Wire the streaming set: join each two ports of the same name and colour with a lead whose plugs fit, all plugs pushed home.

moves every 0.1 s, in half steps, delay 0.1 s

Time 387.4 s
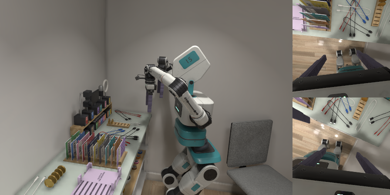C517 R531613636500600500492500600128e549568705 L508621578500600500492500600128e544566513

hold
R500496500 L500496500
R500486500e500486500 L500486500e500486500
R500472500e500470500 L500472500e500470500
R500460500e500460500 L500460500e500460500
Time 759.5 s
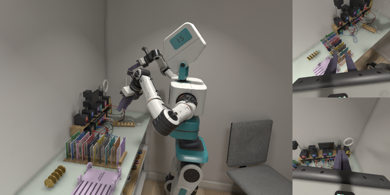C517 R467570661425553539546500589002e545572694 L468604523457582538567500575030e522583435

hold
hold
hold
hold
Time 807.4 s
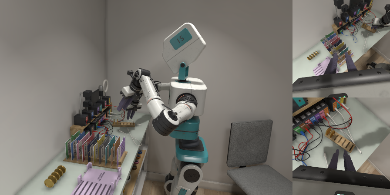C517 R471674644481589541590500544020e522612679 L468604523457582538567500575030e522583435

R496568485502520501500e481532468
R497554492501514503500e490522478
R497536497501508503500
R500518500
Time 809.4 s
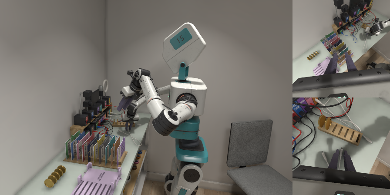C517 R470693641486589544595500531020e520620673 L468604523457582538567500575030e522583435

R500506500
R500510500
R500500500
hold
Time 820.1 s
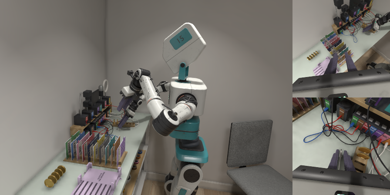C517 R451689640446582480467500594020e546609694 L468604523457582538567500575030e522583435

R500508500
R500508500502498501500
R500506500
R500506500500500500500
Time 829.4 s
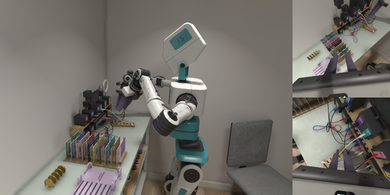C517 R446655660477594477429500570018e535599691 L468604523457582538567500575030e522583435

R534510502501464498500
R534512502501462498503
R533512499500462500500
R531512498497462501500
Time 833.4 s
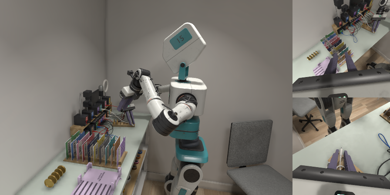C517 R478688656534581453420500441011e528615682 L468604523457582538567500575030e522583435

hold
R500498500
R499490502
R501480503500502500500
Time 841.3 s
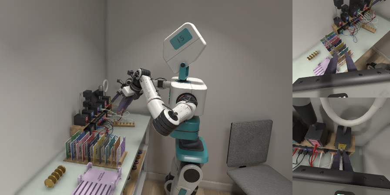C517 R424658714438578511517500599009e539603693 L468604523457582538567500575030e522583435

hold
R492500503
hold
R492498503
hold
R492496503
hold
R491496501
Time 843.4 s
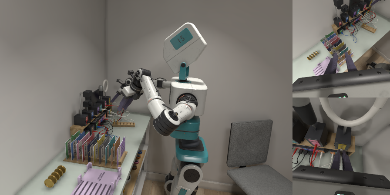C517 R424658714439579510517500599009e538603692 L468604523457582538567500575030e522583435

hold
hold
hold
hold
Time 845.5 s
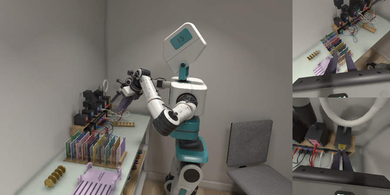C517 R424658714439579510516500599009e538603692 L468604523457582538567500575030e522583435

R496508500
R494508498
hold
R494506498
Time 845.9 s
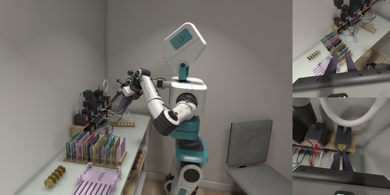C517 R424658714439579510517500599009e538603692 L468604523457582538567500575030e522583435

R495504496
R493504495
R493502497
R493500497
R494498498
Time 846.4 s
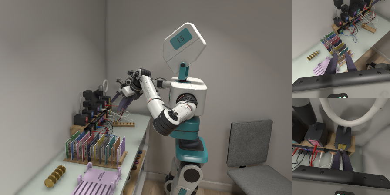C517 R424658714440579511517500599009e538603692 L468604523457582538567500575030e522583435

hold
R494498499
R493496501
R492496503
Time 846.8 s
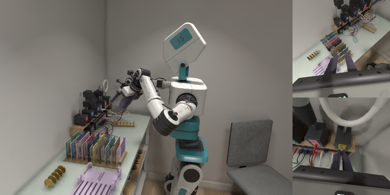C517 R424658714440579510517500599009e538603692 L468604523457582538567500575030e522583435

R494496504
R493498506
hold
R494500508
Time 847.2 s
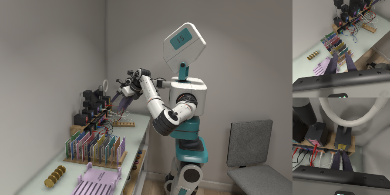C517 R424658714440580509516500599009e537603692 L468604523457582538567500575030e522583435

hold
R494502508
R494506508
R496506509
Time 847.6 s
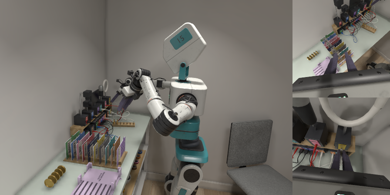C517 R424658714440579509516501599009e537603692 L468604523457582538567500575030e522583435

R496508509
R495510507
hold
R496512505
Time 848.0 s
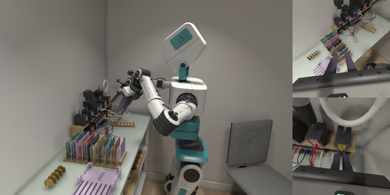C517 R424658714439579509516501599009e538603692 L468604523457582538567500575030e522583435

R497514503
R495514502
R496514500
R494512498
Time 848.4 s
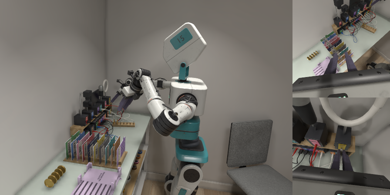C517 R424658714439578510516500599009e538603692 L468604523457582538567500575030e522583435

R495512496
R496510494
R494510493
R493506491
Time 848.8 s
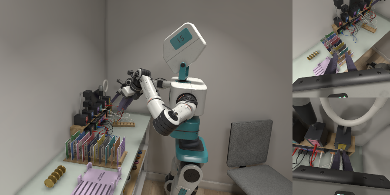C517 R424658714439578511517500599009e538603692 L468604523457582538567500575030e522583435

hold
R493502491
R494500489
R492498488
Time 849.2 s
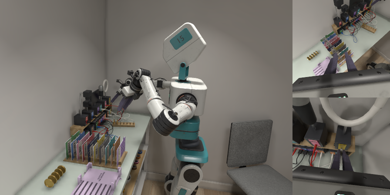C517 R424658714440579511518499598009e538603692 L468604523457582538567500575030e522583435

R491496490
R491494492
R491490492
R491492492
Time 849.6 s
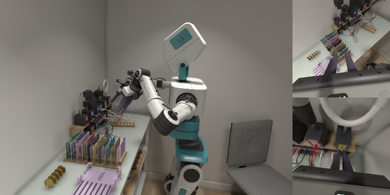C517 R424658714441580511518499598009e537603692 L468604523457582538567500575030e522583435

R490494493501498503500
R489496495
R491496496503498503500
R490496498
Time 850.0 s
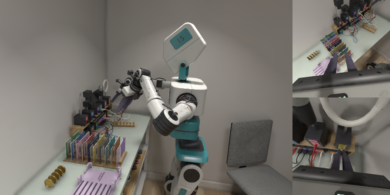C517 R424658714441580512517498598009e537603692 L468604523457582538567500575030e522583435

R490496498503498503500
R492494499
R491492501
R492492503
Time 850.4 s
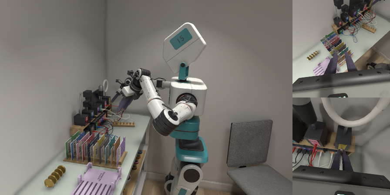C517 R424658714441580513517497599009e537603692 L468604523457582538567500575030e522583435

hold
R491494501
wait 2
R492496499500500504500
R493496501
hold
R493494506
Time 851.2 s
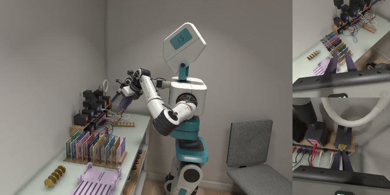C517 R424658714441580512516497599009e537603692 L468604523457582538567500575030e522583435

R492494508
R493494510
R494496513
hold
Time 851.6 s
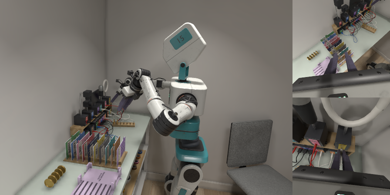C517 R424658714441580511515498599009e537603692 L468604523457582538567500575030e522583435

R496496515
R497498518
R497500518
R496502520
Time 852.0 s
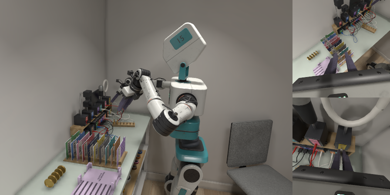C517 R424658714441580510515498599009e537603692 L468604523457582538567500575030e522583435

R498504521
hold
R497504516499504502500
R497504512495506502500
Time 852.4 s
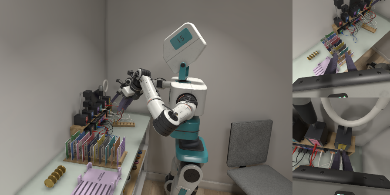C517 R424658714440580509514500599009e537603692 L468604523457582538567500575030e522583435

R497504507494506504500
R498502506494504504500
R497502503495502502500
R496500500497502501500
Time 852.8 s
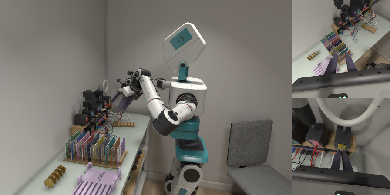C517 R424658714439579506516505599009e538604692 L468604523457582538567500575030e522583435

R494500498497502501500
hold
hold
R493500497
R493502495
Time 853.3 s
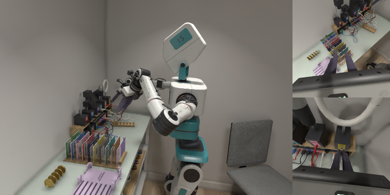C517 R424658714439579505517506598009e537604692 L468604523457582538567500575030e522583435

R492502494
R492502492
R491504490
hold
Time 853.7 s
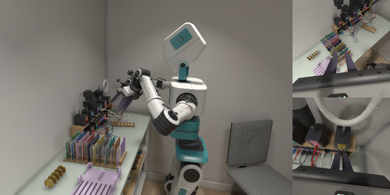C517 R424658714439579506518506598009e537604692 L468604523457582538567500575030e522583435

R491504485
R490504483
R489504480
R489504480
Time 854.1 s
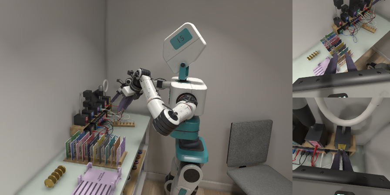C517 R424658714439579507518505598009e538604692 L468604523457582538567500575030e522583435

R488502477
hold
R488500482500494500500
R490498487504494500500
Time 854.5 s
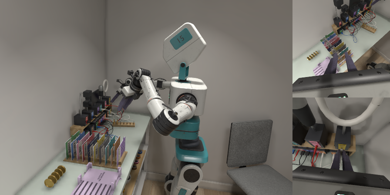C517 R424658714439579508519505598009e538604692 L468604523457582538567500575030e522583435

R491498492506496501500
R490498493508496501500
R491496496507496503500
R492496499506496502500
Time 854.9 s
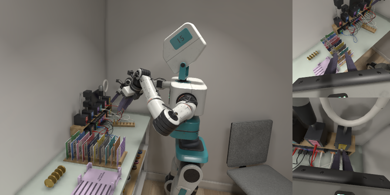C517 R424658714441580512518498598009e537603692 L468604523457582538567500575030e522583435

R491496501504498502500
R491496501504498502500
R493498501
R491496501
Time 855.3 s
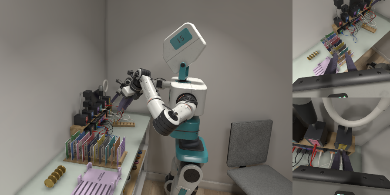C517 R424658714441580513517496599009e537603692 L468604523457582538567500575030e522583435

R492494499
hold
R492492499
R492488499
hold
R492486499
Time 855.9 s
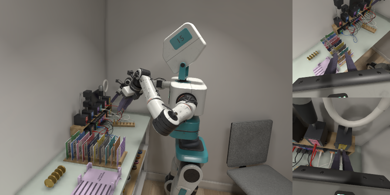C517 R424658714442580513517496599009e537603692 L468604523457582538567500575030e522583435

R490486498
R492486499
hold
R491486501
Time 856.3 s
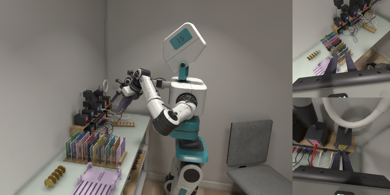C517 R424657714442580513517495599009e537603692 L468604523457582538567500575030e522583435

hold
R490484502
R491484505
R491482505
